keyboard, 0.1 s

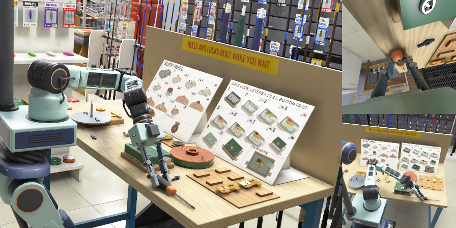R 22 593 1371, 37 77 -51, 81 1 59, 33. Base. Camera 1480, 3 27 96, 100 -9 0

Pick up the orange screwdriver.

> x33
